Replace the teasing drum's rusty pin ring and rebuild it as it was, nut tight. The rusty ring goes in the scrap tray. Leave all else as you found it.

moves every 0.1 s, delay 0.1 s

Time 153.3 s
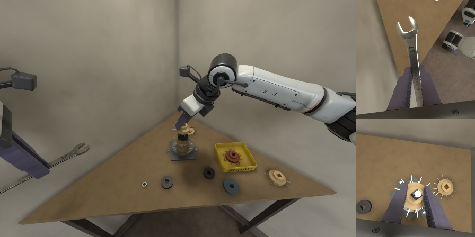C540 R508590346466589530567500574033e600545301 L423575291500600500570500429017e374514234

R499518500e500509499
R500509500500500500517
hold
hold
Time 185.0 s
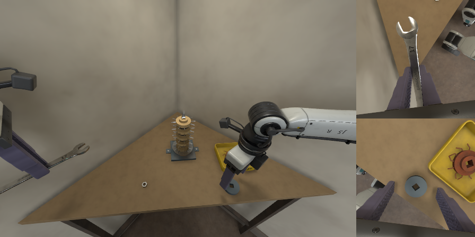C540 R553615304499600500582501557086e624540282 L423575291500600500570500429017e374514234

hold
R500500500
hold
R500501500500500500486
R500509500
R500517500
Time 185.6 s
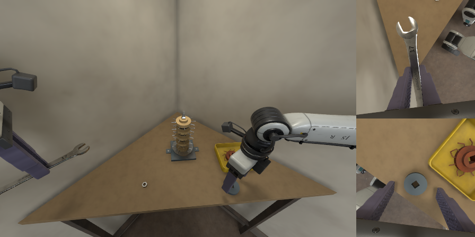C540 R554617303500600500582500557086e626541280 L423575291500600500570500429017e374514234

R500522500
R500522500
R500516500
R500508500501500500460
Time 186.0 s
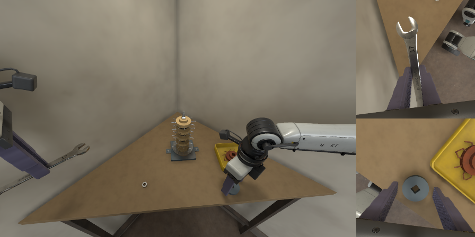C540 R554625303500600500582501557072e625544281 L423575291500600500570500429017e374514234

R500503500501500500460
R500500500500500500460
R500501500500500500490
R500500500500500500490
R500500500500500500490
hold
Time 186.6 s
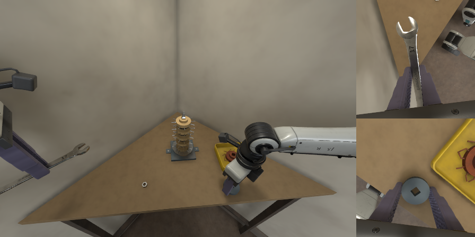C540 R554627303500600500582500557055e625545281 L423575291500600500570500429017e374514234

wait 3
R500490500
R500477500
R500462500
R500452500
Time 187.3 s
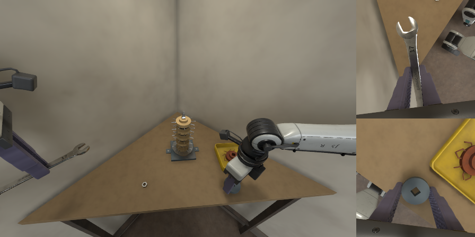C540 R554622303500600500582500557055e625544280 L423575291500600500570500429017e374514234

R497447503e498478502
R492446507499499499500e493477509
R484447514499497499500e483477518
R477450522500496500500
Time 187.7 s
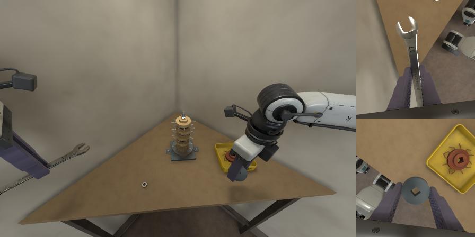C540 R553600304500600500582500557055e624535281 L423575291500600500570500429017e374514234

R470455529500495500500
R465459533500493500500
R462461535501493500500
R462463535501494500500
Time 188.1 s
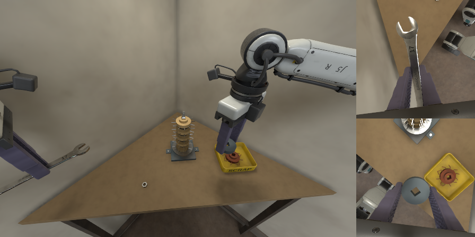C540 R540580316500600499577500564055e610526293 L423576291500600500570500429017e374514234

R462470536501494500500
R461480537501494501500e454481513
R462493536501494501500e455482509
R466501534502495500500
